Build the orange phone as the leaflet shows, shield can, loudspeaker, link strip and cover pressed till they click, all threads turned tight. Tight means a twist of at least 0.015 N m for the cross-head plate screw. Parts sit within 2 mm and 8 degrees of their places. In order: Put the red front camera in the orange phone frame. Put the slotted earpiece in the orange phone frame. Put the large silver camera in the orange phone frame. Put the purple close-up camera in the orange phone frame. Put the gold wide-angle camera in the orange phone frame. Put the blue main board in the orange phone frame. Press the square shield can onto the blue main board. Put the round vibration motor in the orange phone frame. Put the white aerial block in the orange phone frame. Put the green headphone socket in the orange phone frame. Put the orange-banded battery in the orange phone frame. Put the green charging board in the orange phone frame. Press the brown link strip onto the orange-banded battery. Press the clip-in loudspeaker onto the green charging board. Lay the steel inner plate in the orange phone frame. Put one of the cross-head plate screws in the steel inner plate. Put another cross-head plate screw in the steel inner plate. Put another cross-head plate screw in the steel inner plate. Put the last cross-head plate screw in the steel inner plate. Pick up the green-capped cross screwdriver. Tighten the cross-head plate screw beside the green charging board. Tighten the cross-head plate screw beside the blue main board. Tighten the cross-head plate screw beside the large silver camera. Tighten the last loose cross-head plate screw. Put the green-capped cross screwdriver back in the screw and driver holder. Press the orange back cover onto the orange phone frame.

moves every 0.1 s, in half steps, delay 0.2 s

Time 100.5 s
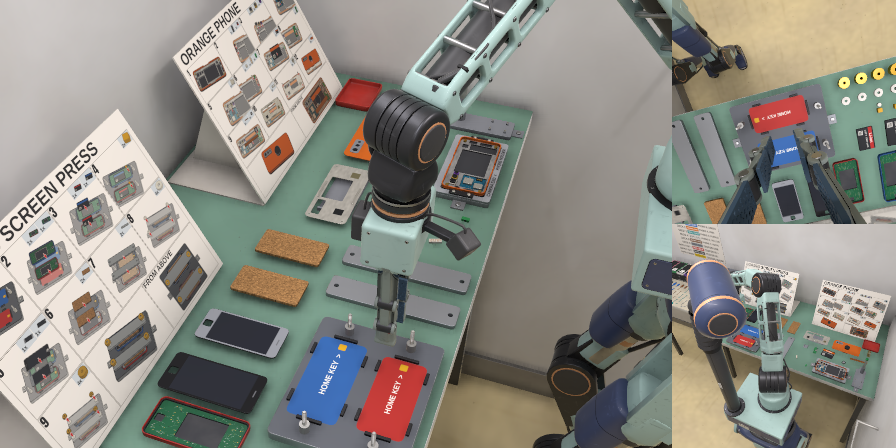C539 R521684425501600500467500406030e580581486

R475498421
R485500461
R495500490
hold
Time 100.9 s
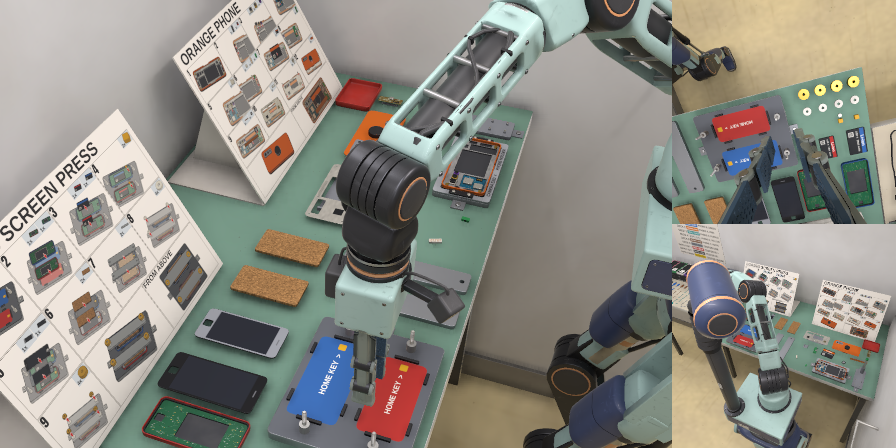C539 R514683405500600500467500406030e572594470

hold
hold
B501504500
B503510499
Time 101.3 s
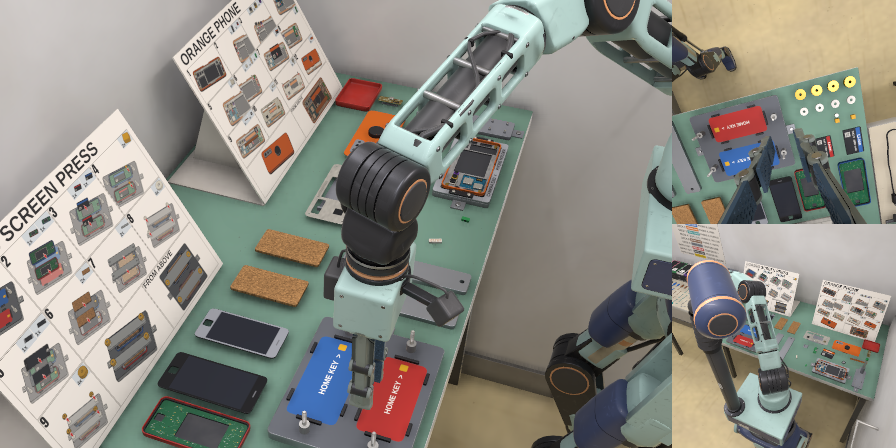C539 R514683405500600499467499406030e572595469

B505517499
B507524498
B509529498
B510531498
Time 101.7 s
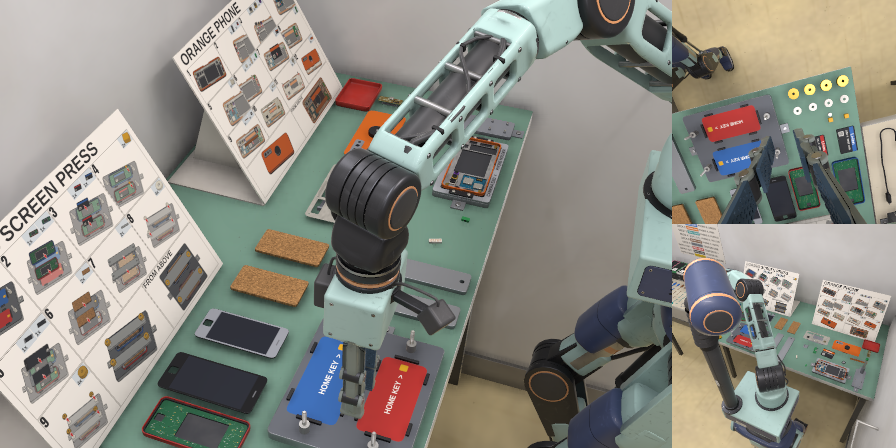C539 R510683401500600499467499406030e569595466

B510532498
B510533497
B510531498
B509527498
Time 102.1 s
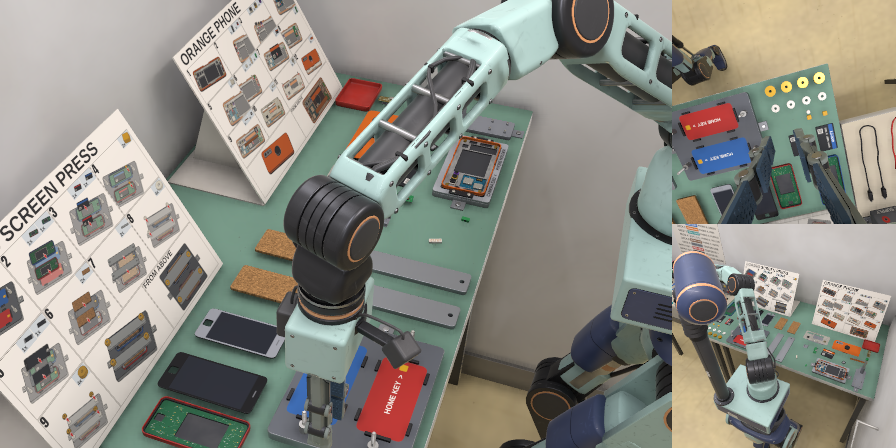C539 R501683390500600499466499406030e561595455

B506521499
B504515499
B503509499
hold
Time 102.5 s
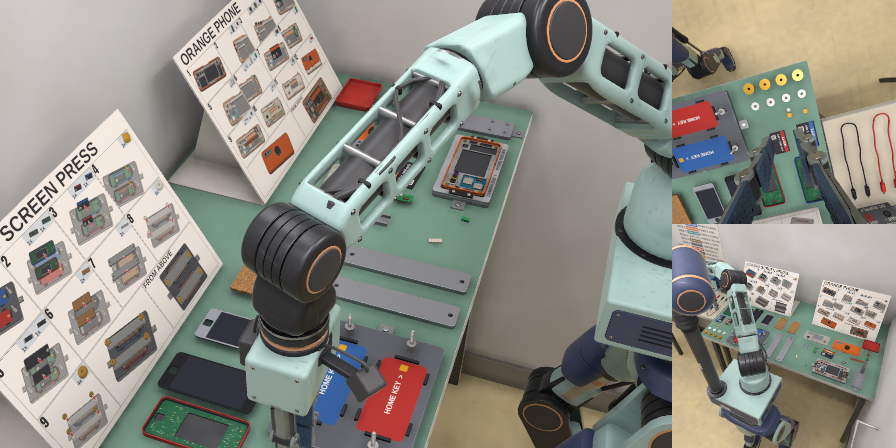C539 R494683381500600499466499406030e553595445

hold
hold
hold
hold
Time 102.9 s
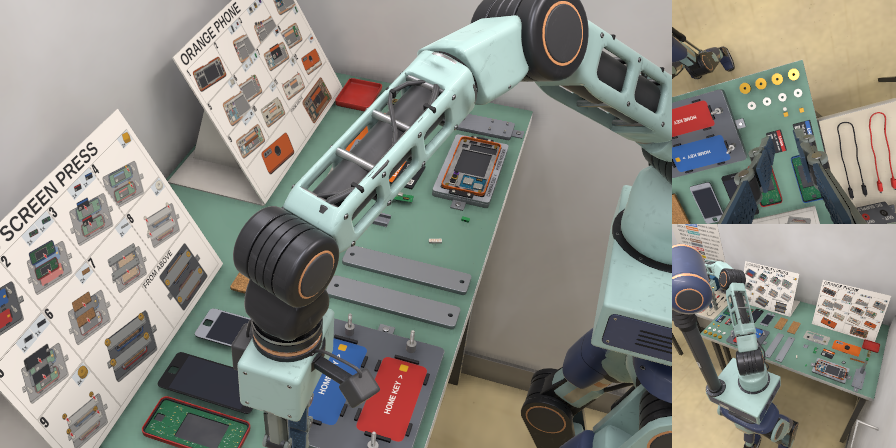C539 R492683380500600499466499406030e551595444

R502514496500500500492
R507532495
R509556493
R509574491
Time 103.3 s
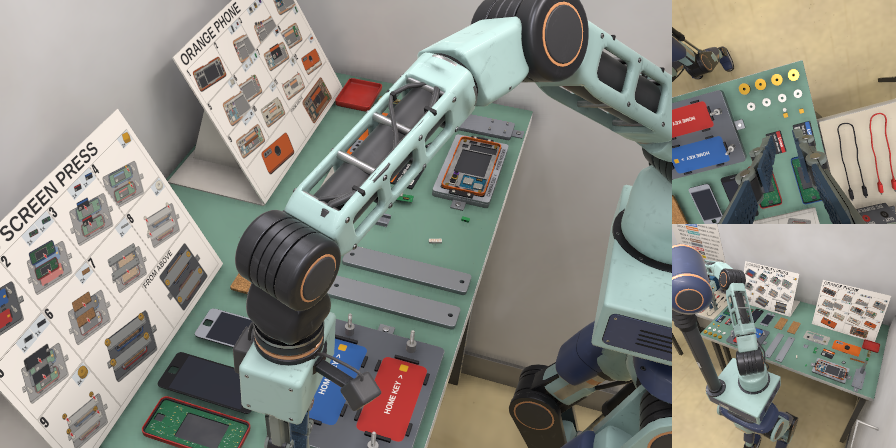C539 R493685380500600499466499406023e551595443

R509592493
R505598494
R502584496
R502560498
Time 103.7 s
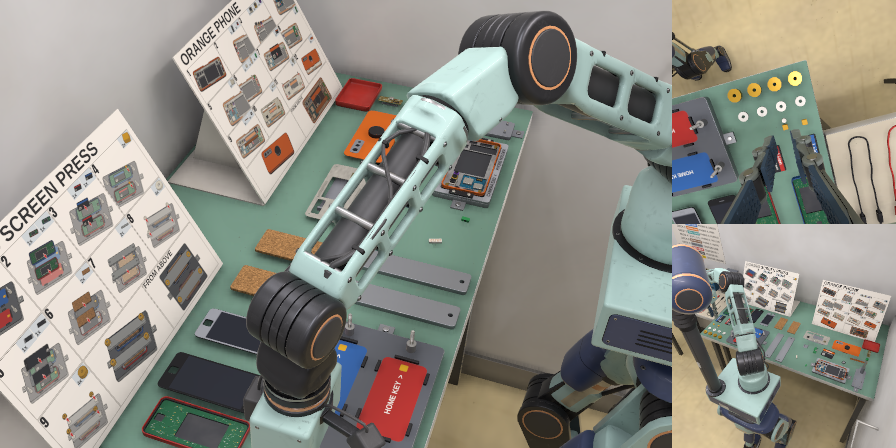C539 R495703378500600500465500406022e549600441

R500538500
R500524500
R500510500
hold
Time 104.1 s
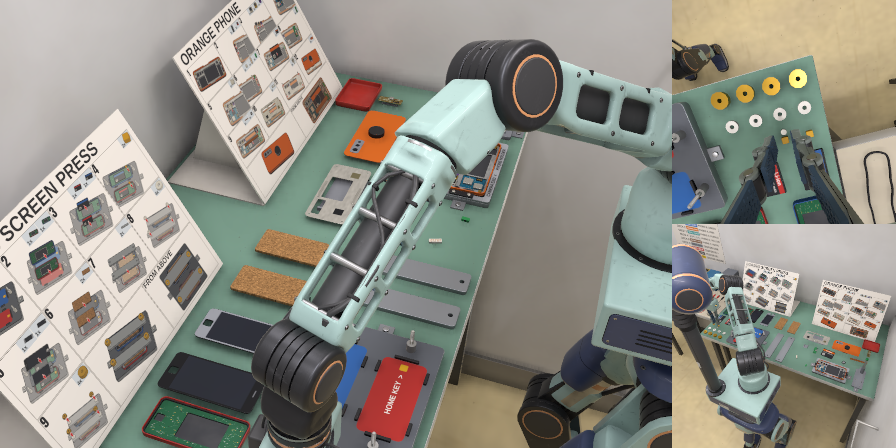C539 R495715378500600499465499406022e546606438

hold
hold
R508508497
R516514495
R512522495
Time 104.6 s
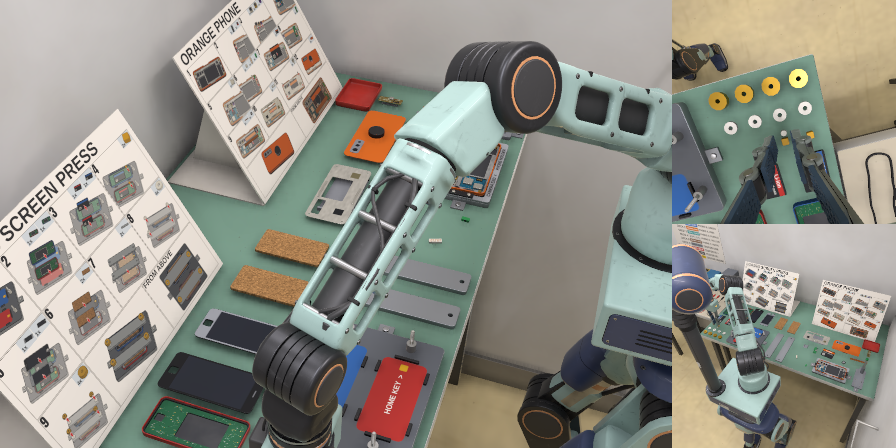C539 R495716378500600499465499406022e546607438

R504524498e492514501
R500522500
R498516500
R500512500
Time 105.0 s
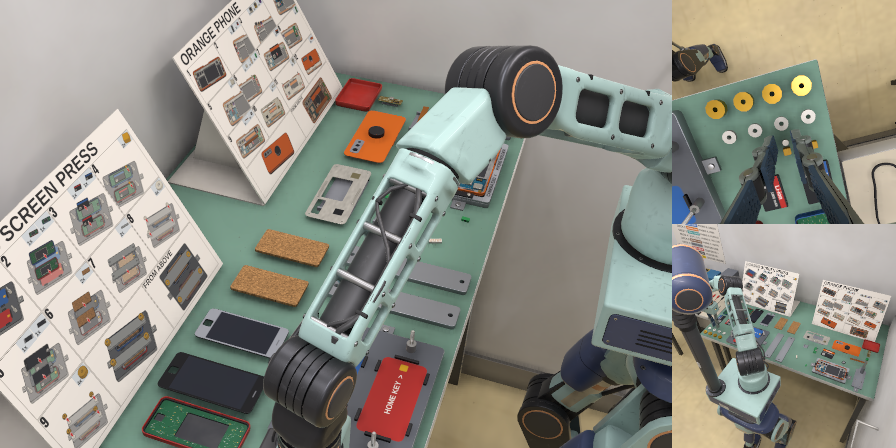C539 R497720377500600499465499406022e545608438

R500512500
R500508500
hold
hold
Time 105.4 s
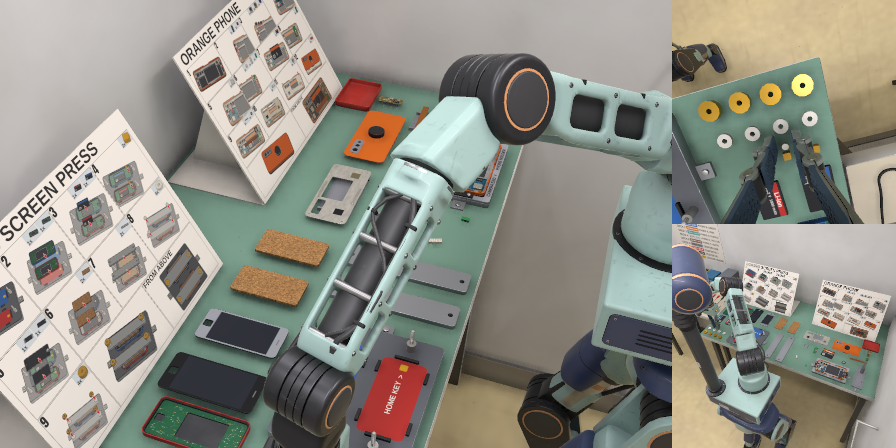C539 R497723377500600499465499406022e544610437

hold
R500502500
hold
R500502500500500500490
R500502500500500500486
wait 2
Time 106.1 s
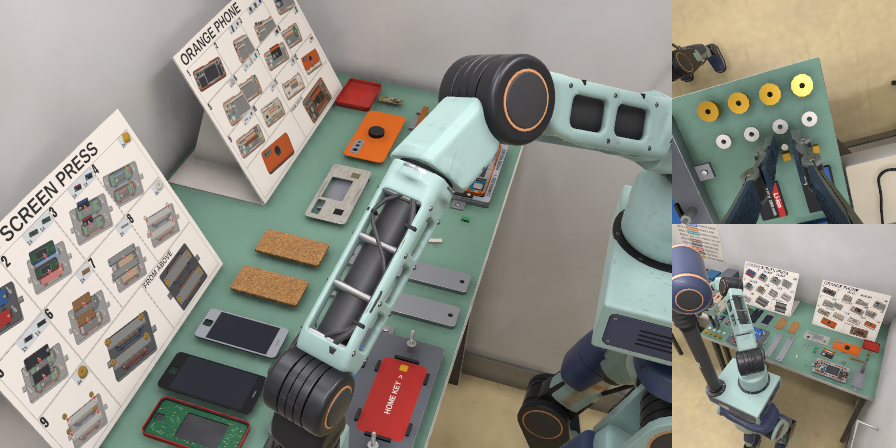C539 R497723377500600499465499406016e544610438

hold
hold
R500496500500500500497
R500492500500500500506
R500486500
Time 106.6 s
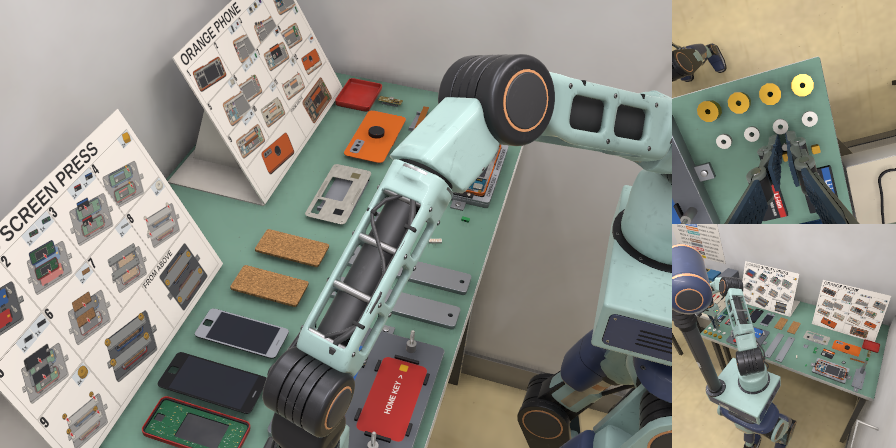C539 R497724377500600499465499406009e544610438

R500482500
R500486500
hold
hold
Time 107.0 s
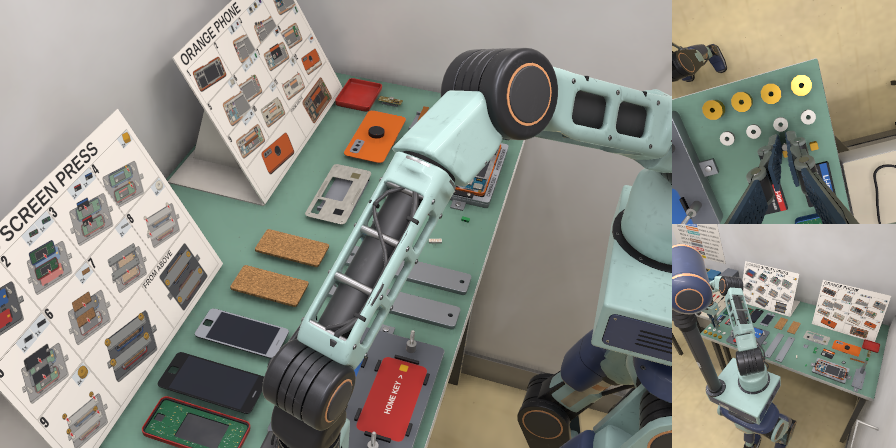C539 R497720377500600499465499406009e545608438

R501472508
R506442521
R518424550
R527426577500500498500
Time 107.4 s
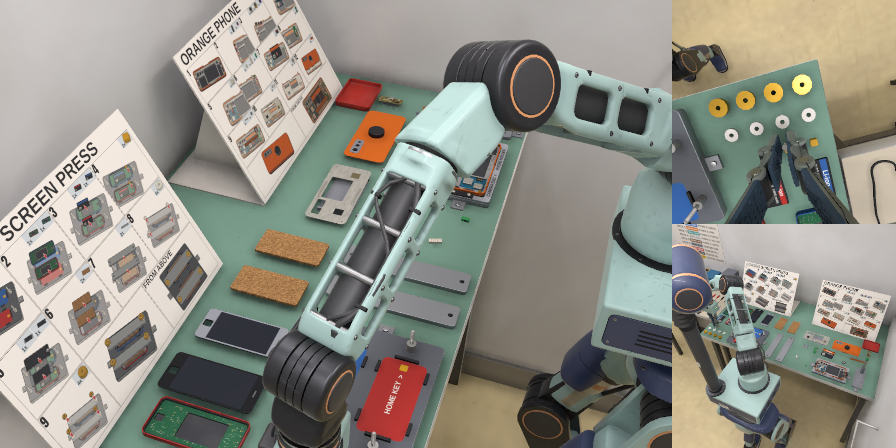C539 R497716378499600499465499406009e546606439

R534436595
R539450606e541428580
R540466610
R542472616500502496500
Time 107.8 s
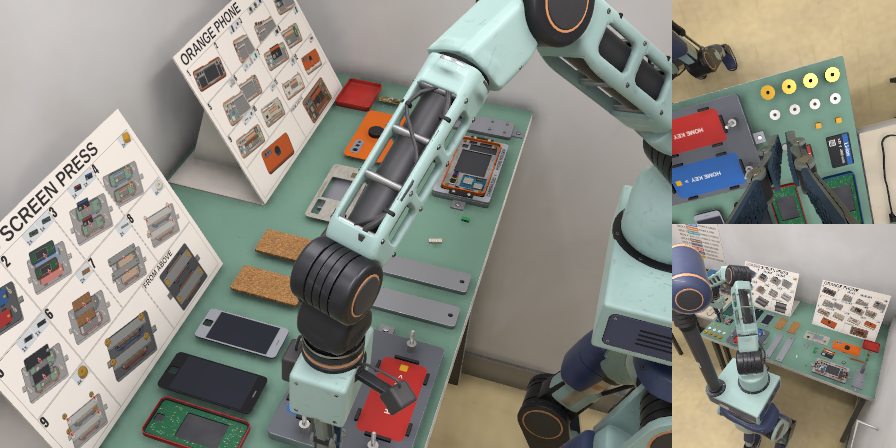C539 R504701395499600498466498406009e553589451

R542478614
R542484614502504498500
R542488614502506498500
R540490614500506498500
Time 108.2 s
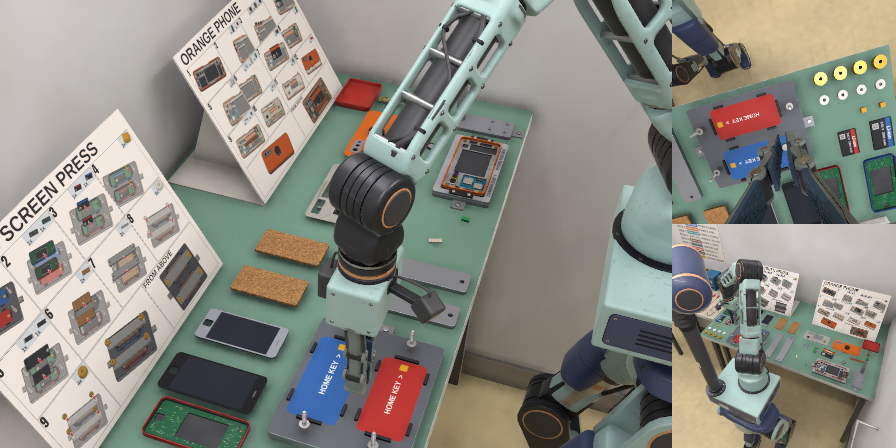C539 R513695420499600498465498406009e565576467

R540492616500508498500e560470546
R542492616502508498500
R540494614502508498500
R542496614502508498500
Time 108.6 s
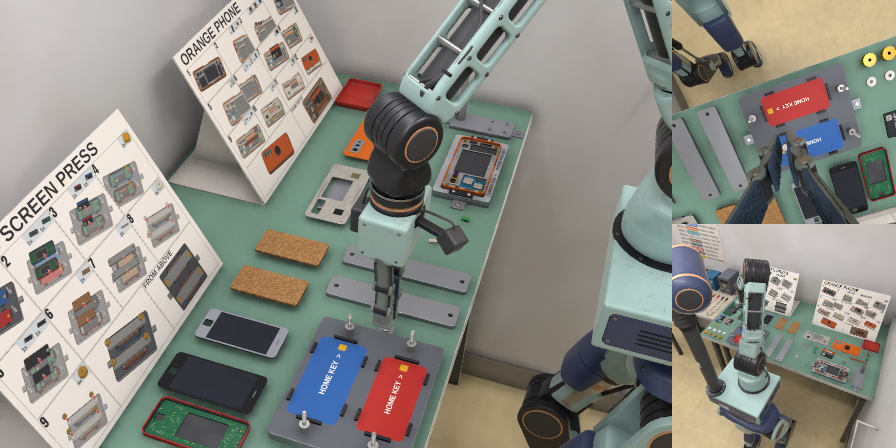C539 R522693445499600498460498409009e580567477

R540498614500508498500
R540500614500510498500
R540502616502510498500
R540502612502508498500
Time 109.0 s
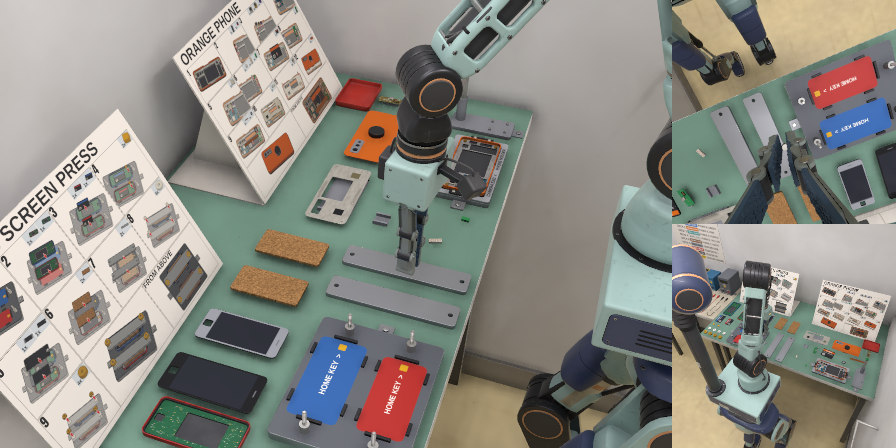C539 R531693470499600498454498411009e593562481

R540502612502508498500
R540504614502510500500
R538506614502510500500
R540506616502510498500
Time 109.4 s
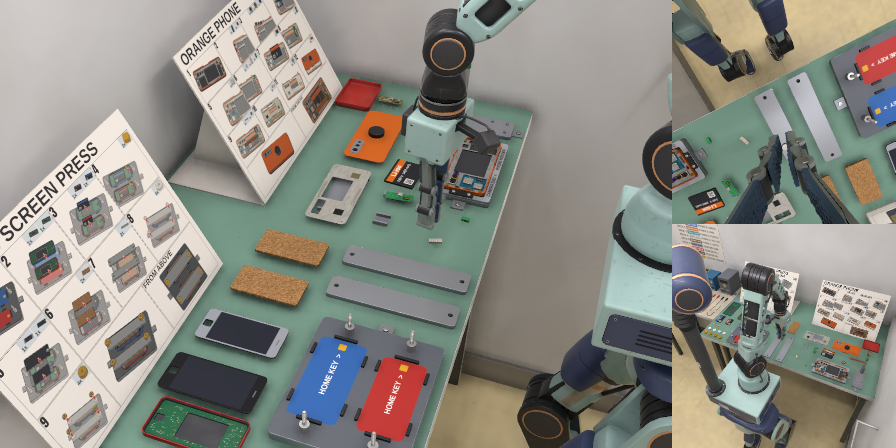C539 R540693495499600498448498414009e600561484

R538508614502508498500e506506541
R536510612504508500500e506510547
R536512614504508500500
R536512614502508500500
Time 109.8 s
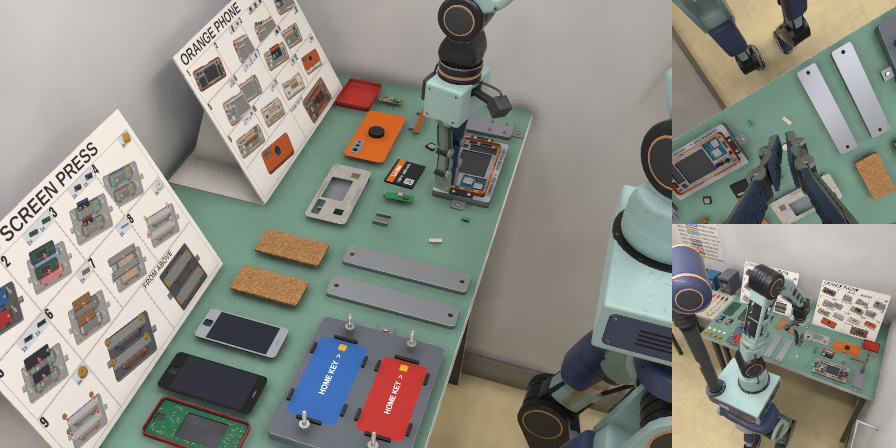C539 R549695521499600499442498418009e603561491

R536516614502506498500
R536520614502506498500
R536524612502506500500
R536528612502504500500
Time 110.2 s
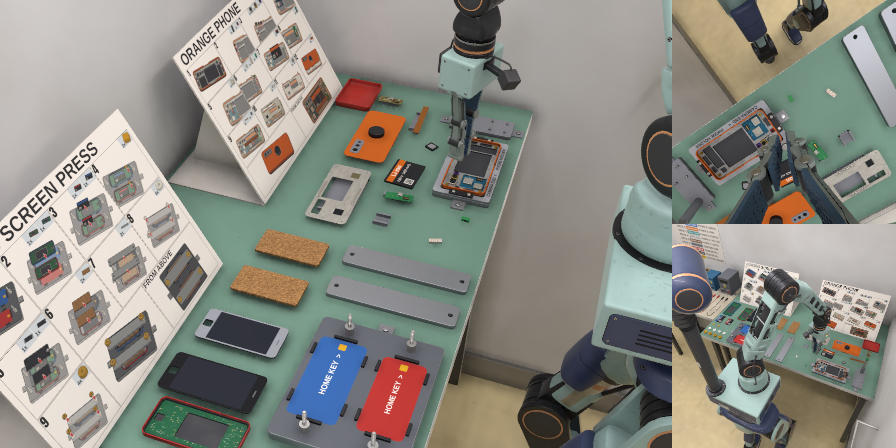C539 R557698546499600499438499422009e604565503

R534536609
R531546601
R523552578
R513552553e500540550
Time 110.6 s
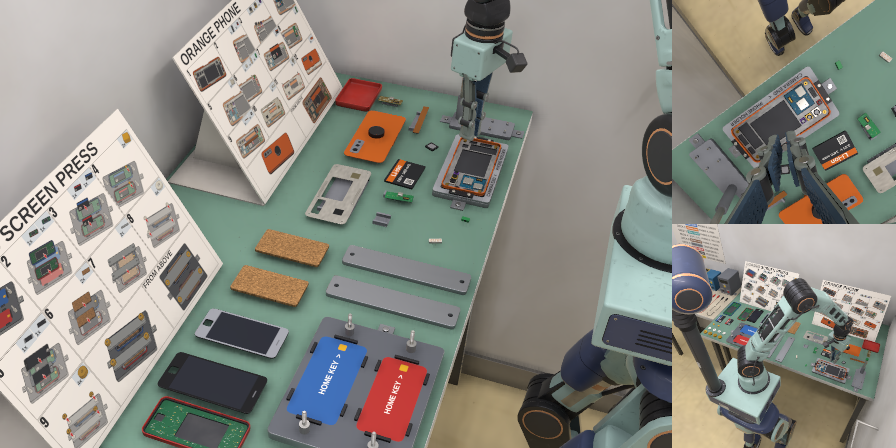C539 R565706571499600499436499423009e604573519

R505542529e499530534
R499530510
R498514502
hold
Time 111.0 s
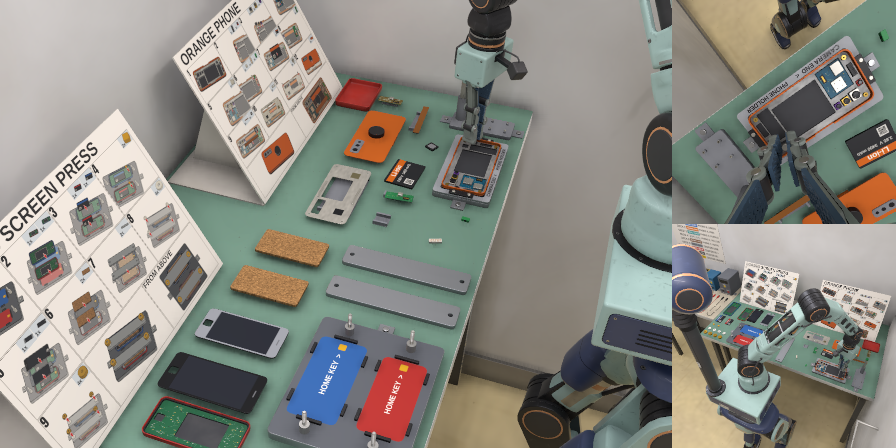C539 R568716581499600500436499423009e604582530

hold
R496498500
R494496503
R494496503
hold
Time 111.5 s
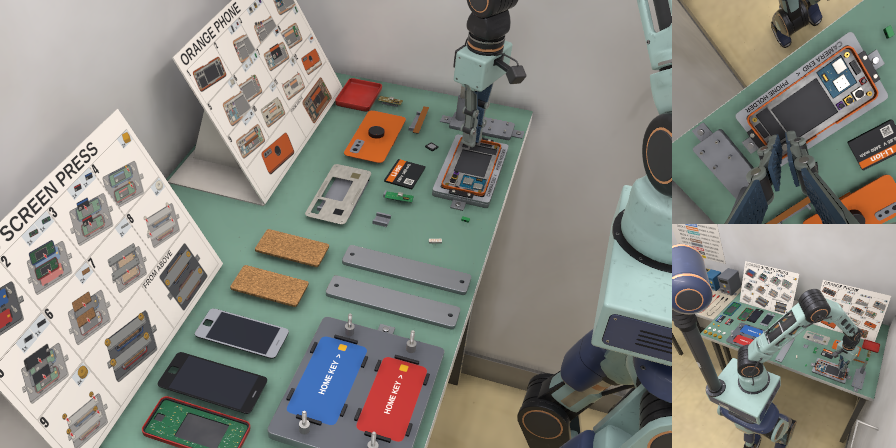C539 R568717581499600500436499423009e604583531

hold
hold
R502510500502500500500
R502520500504500500500
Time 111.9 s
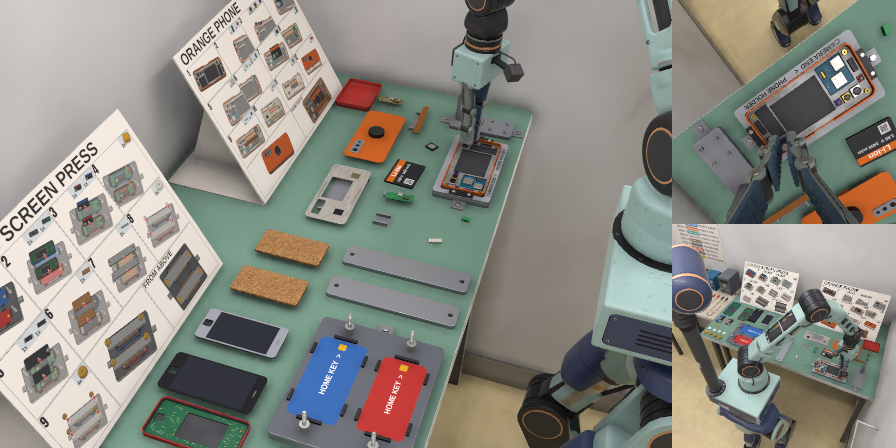C539 R567716582499600500436499423009e603583531

R502518498
R500510500
hold
hold
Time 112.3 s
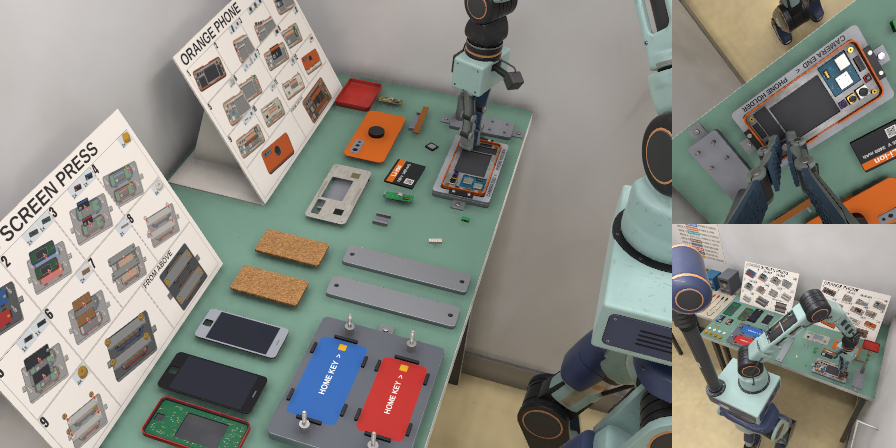C539 R568719581499600502436501423009e603584532

hold
R500500500500500500510
R500500500500500500504
hold
hold
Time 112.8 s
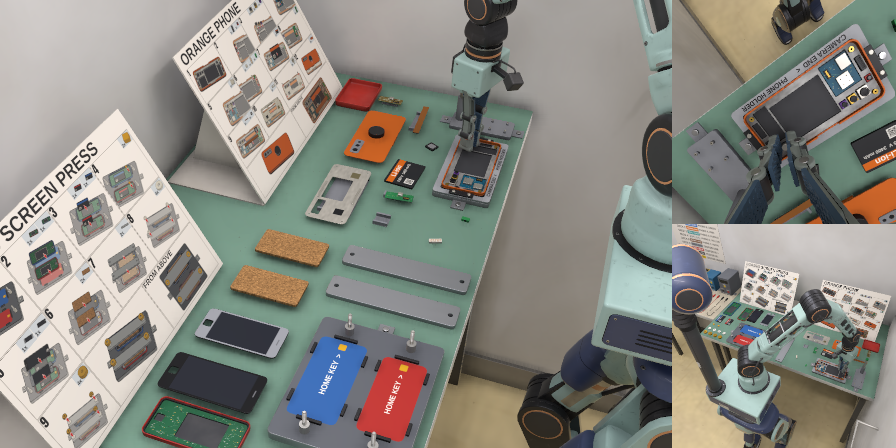C539 R567720582499600502436501423010e602584532

hold
R500494500
R500488500
R500490498
R500498500500500500487
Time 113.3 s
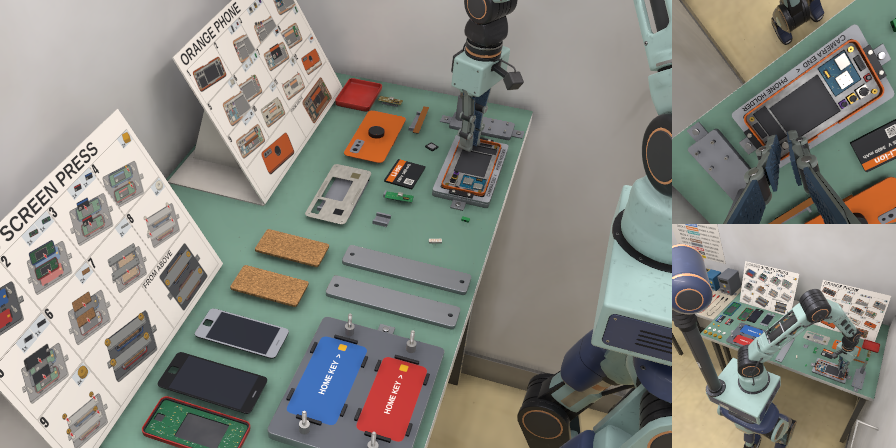C539 R567719582499600502436501423013e603584532

R500506500
R500512500
R500512500
R500508500
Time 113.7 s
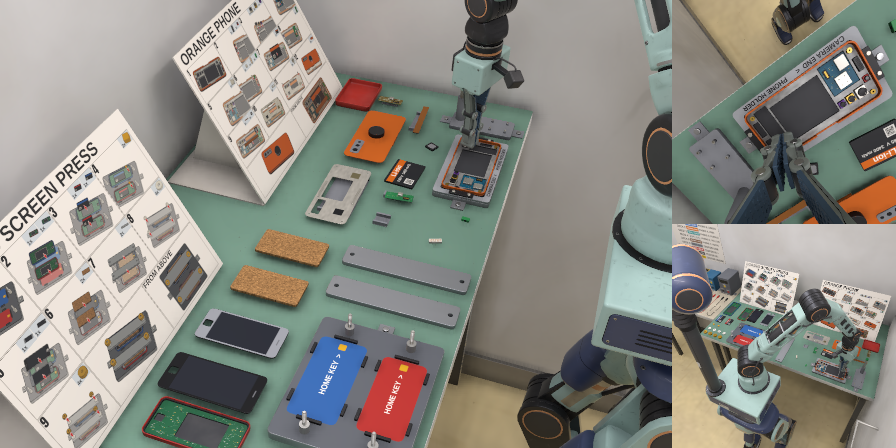C539 R567718581499600502436501423001e603584531

hold
hold
R500484500500502500524
R499462494500506500500
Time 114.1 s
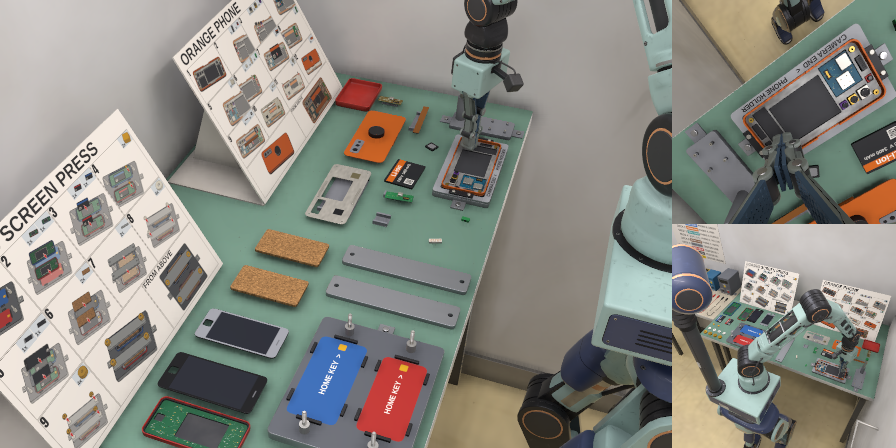C539 R567720581499600502436501423000e602584532

R489444467500518500500
R478442434498530500500
R470452409498536500500
R465466394498536500500
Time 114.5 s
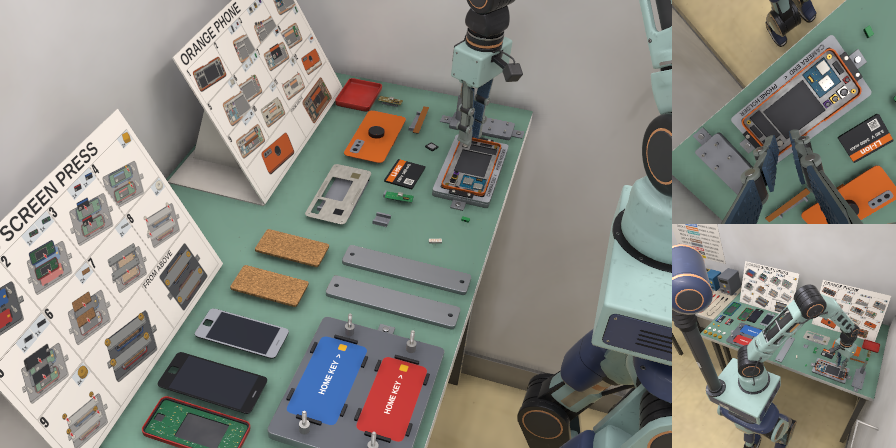C539 R566711576499600502429501430026e603580527

R462480386498536500500
R462490384498536502500
R462498384498536502500
R462504386498536500500
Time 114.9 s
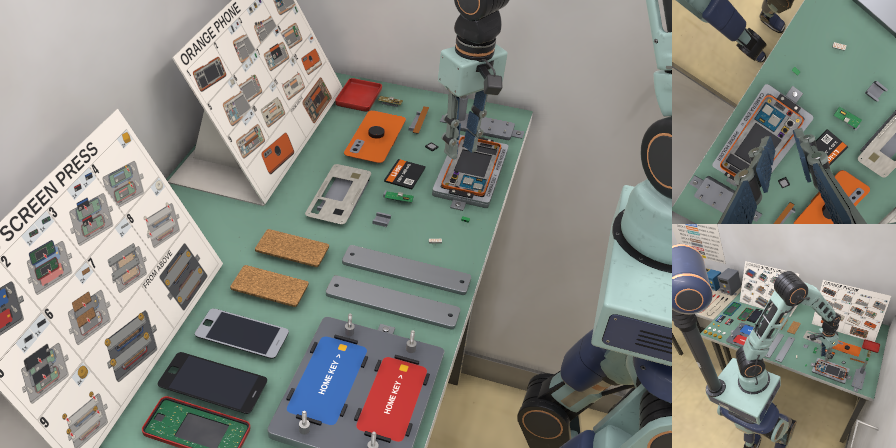C539 R558705553499600502412500452030e599570511

R462514388496536500500
R463524392496538502500e474498472
R472536413498534502500e469506487
R481542438498528500500
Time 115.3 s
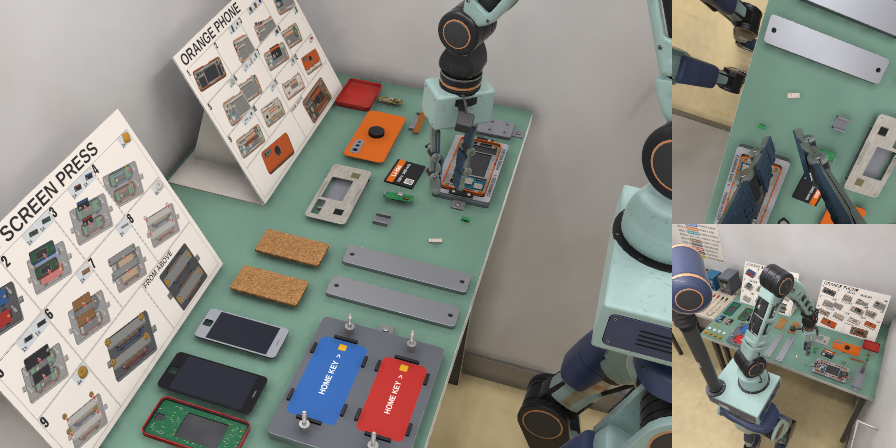C539 R549707528499600500402500478030e594566498

R491538469498516500500
R497528492498508502500
R500516500
hold
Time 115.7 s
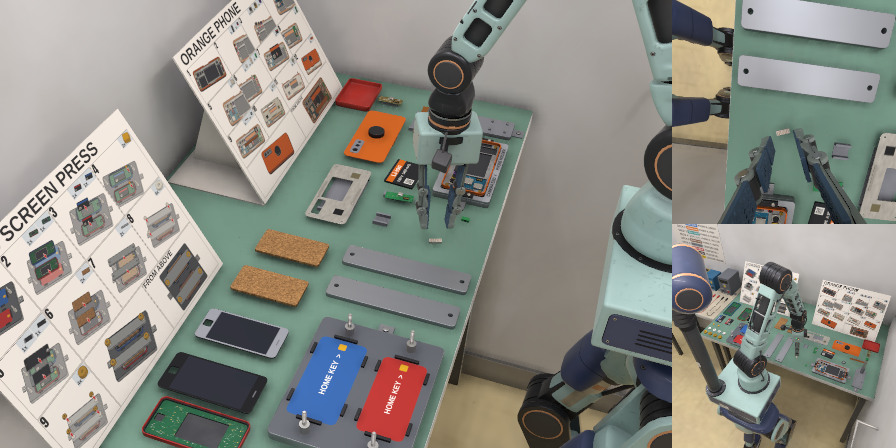C539 R546715516500600500400500495030e586568496

hold
hold
R503508490
R504516482500502500500
R503522486
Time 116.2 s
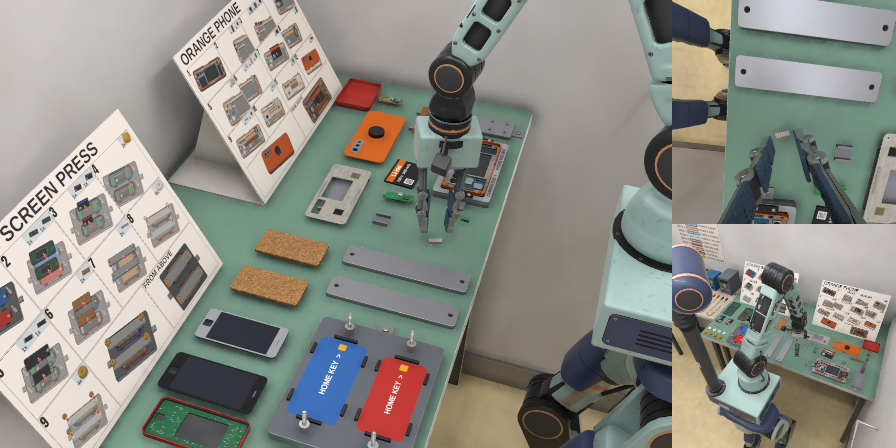C539 R546716516499600499400499496030e585569498

R500526496
R500520502
R500514502
R500512500
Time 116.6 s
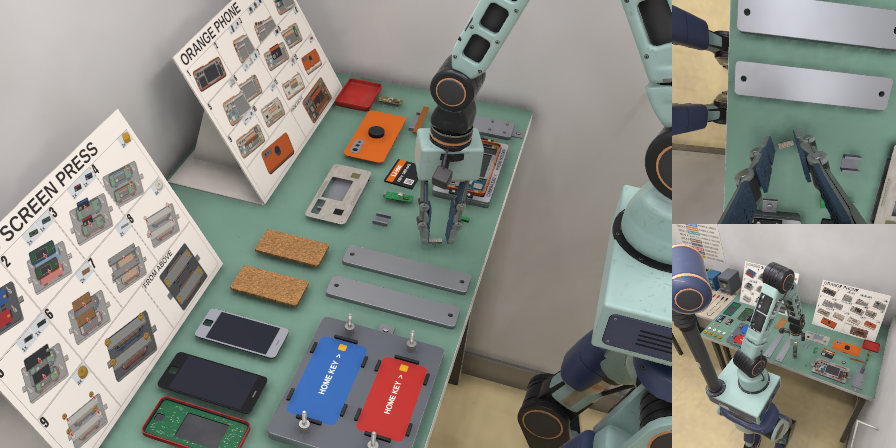C539 R546720514499600499400499497030e581571499

R500512500
R500508500
hold
hold
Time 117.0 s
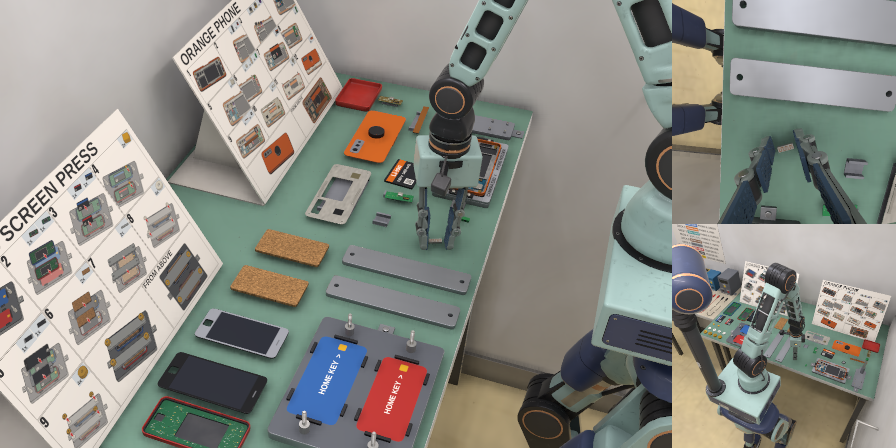C539 R546724514499600499400499497030e579573500

R500500500
R500500500500500500500
hold
R500500500500500500488
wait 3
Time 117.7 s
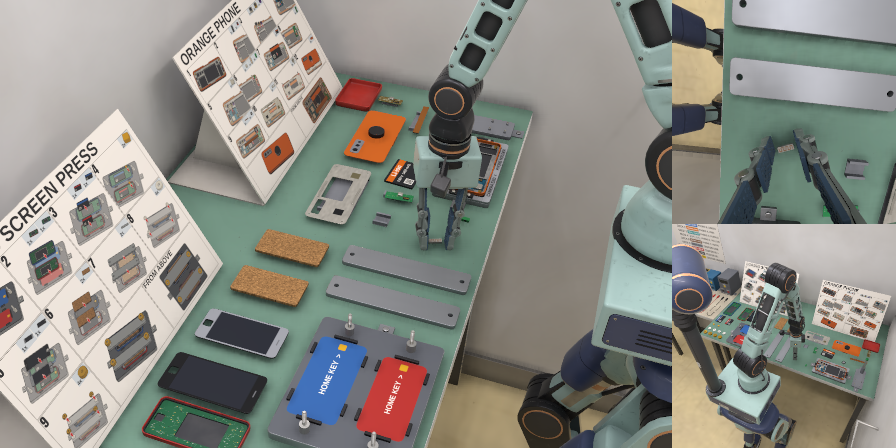C539 R546724514499600499400499497030e579573500

hold
R500500500500500500495
hold
hold
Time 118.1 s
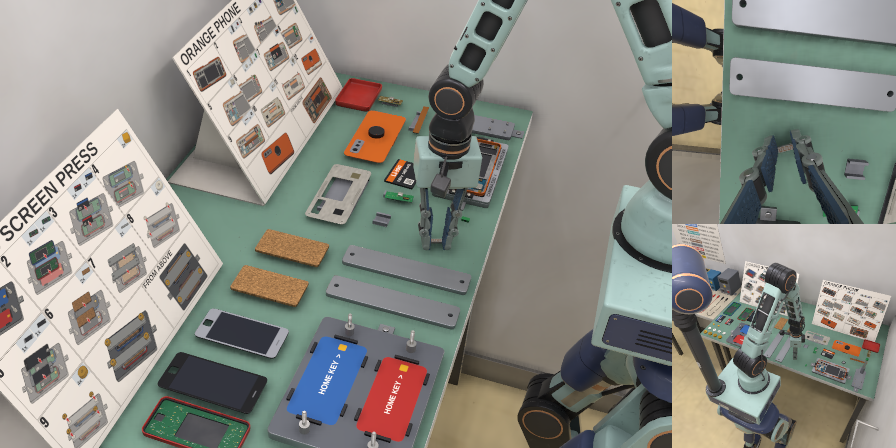C539 R546724514499600499400499497021e579573500

R500480502
R503460508500504500500
R517446536500510500500
R528444567500512500500
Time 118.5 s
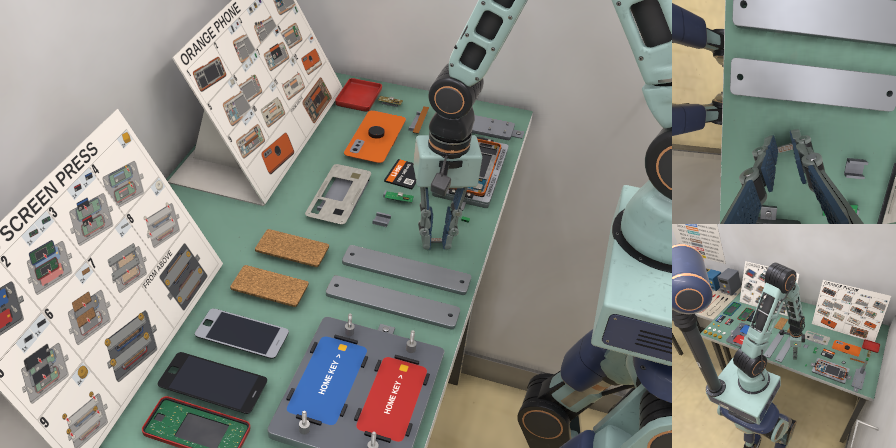C539 R546722514499600499400499497021e580572499

R538454592498516500500
R547466609500518498500
R550478615500516498500
R550488617500516498500
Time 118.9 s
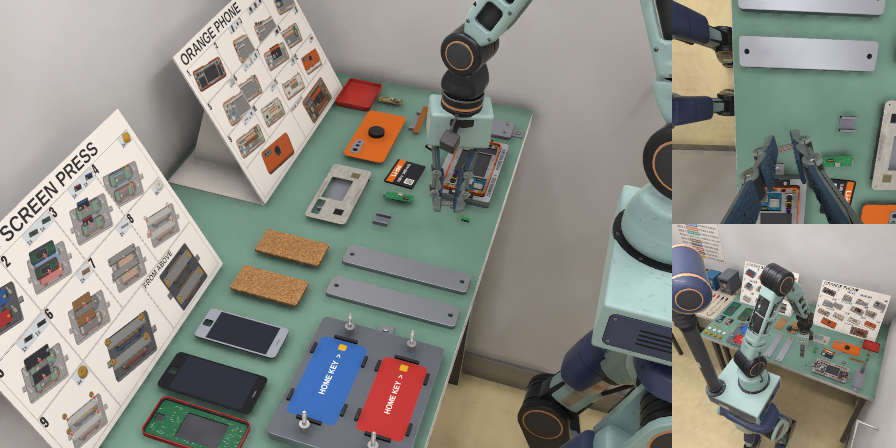C539 R552710527498600499400498506021e592567499

R550496619502516500500
R550504619502516500500e517524558
R550512617502516498500e514530564
R548522613502516498500
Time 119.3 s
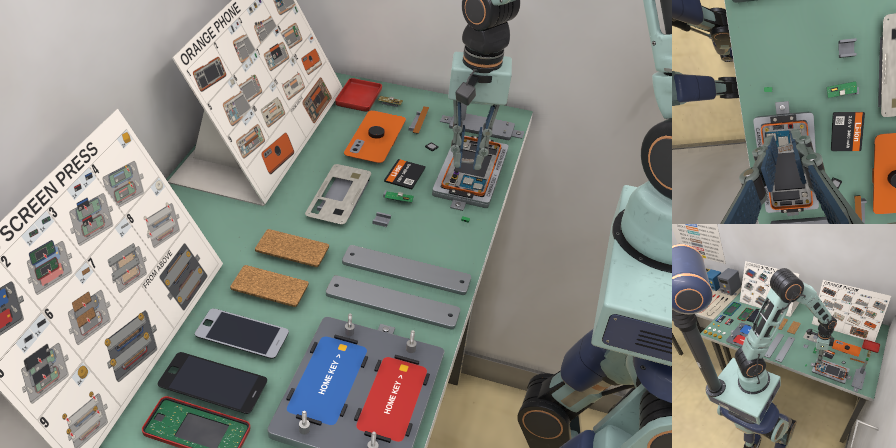C539 R563707553499600499402499519021e596569508

R538532590502514500500
R528538565504514500500
R515536533
R505528510502504500500
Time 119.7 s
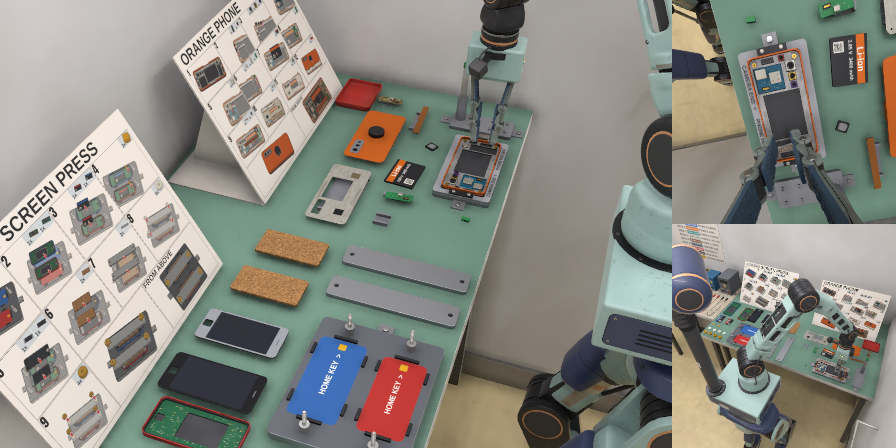C539 R573712576499600498405499530021e599577523

R500514502
hold
hold
R498502500
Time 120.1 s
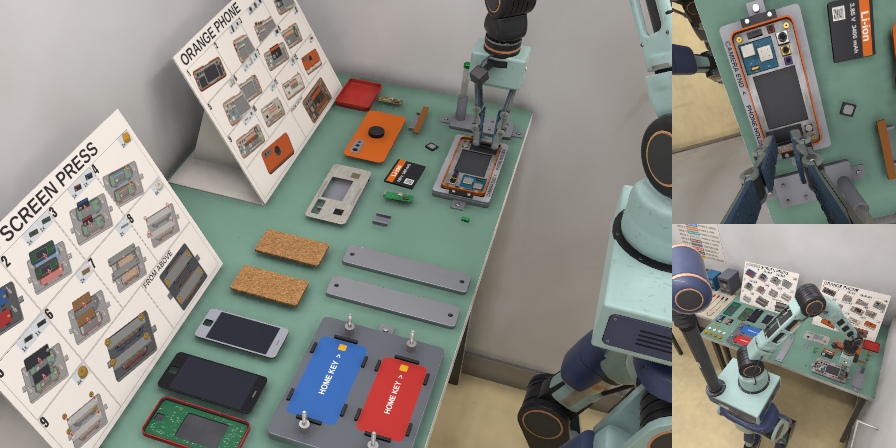C539 R575718581499600500406499535021e598581528

R498504502
R500506502
R500506500
hold
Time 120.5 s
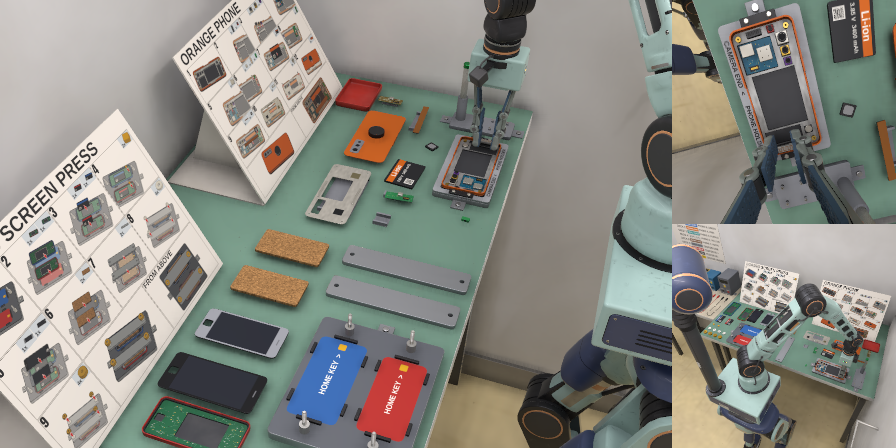C539 R575718581499600500406499535021e598582528

hold
hold
R500500500502500498500
R500500500504500496500
hold
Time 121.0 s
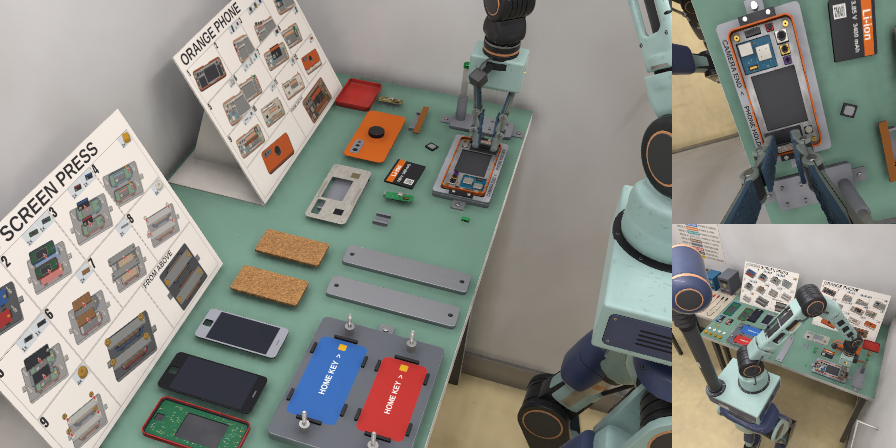C539 R575719581499600500406499535021e598582528

hold
hold
hold
R500500500500500502500
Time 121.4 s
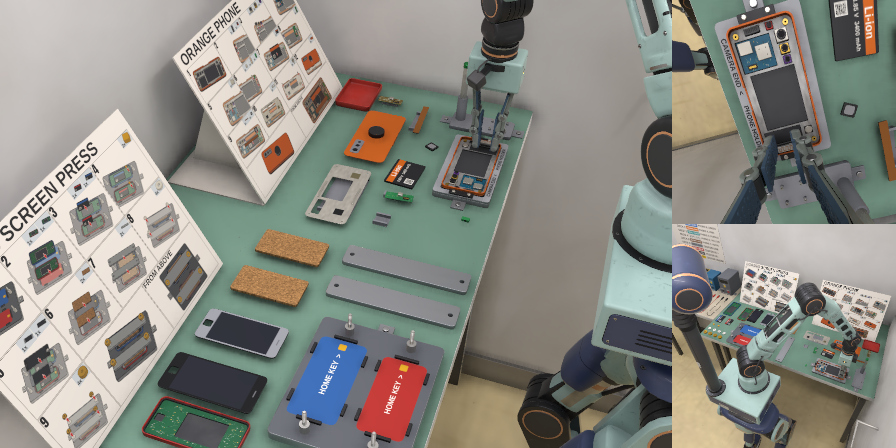C539 R575719581500600502406500534021e596582527

hold
R502500500500500502500
hold
hold
hold
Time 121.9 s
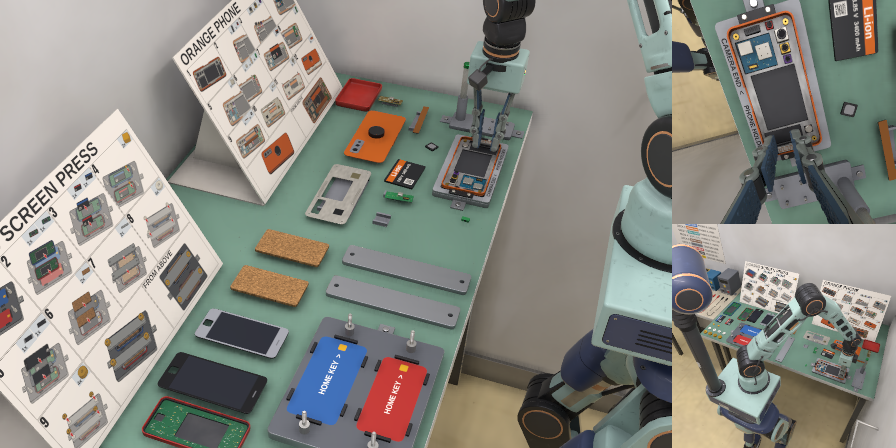C539 R575719581499600502406499534021e597581528

R498500500
hold
hold
hold
R500500500500500500510
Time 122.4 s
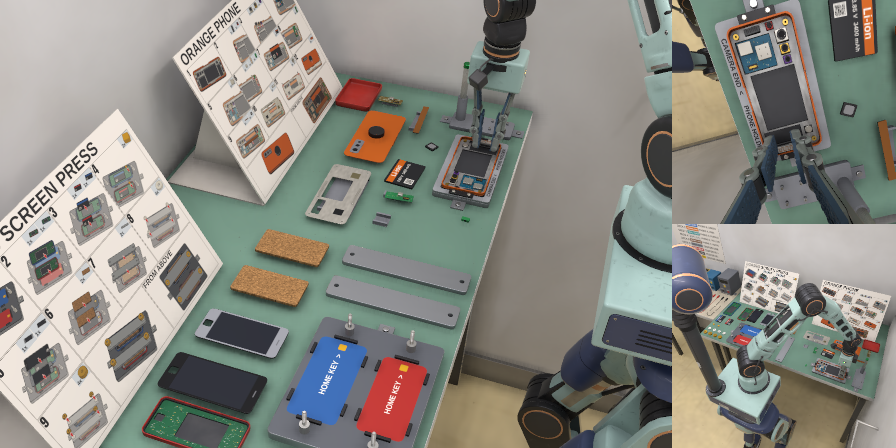C539 R575719581499600502406498534021e597581527

R500500500500500500504
hold
hold
R500496500
R500488500
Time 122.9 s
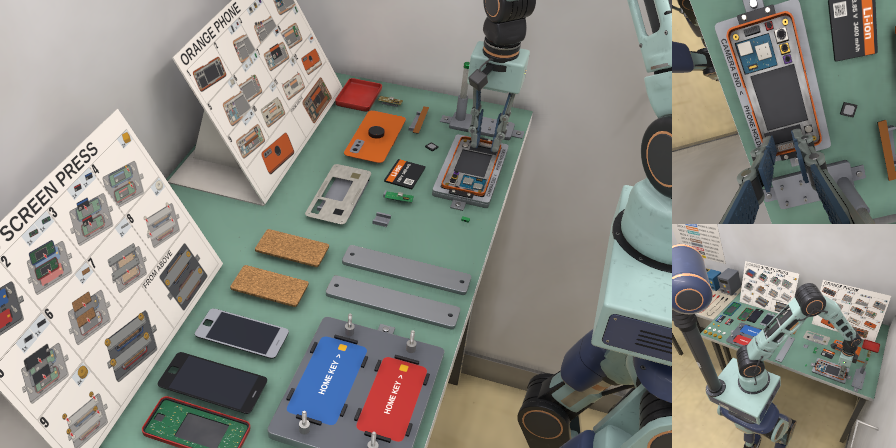C539 R575719581499600502406498534025e597581528

R500488500
hold
R500506500500500500475
R500516500
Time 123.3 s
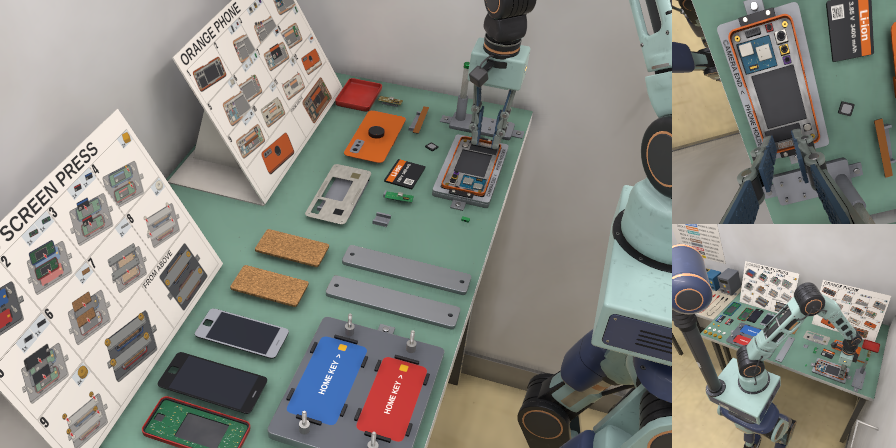C539 R575717581499600502406498534025e598581527

R500518500
R500514500
R500506500
hold
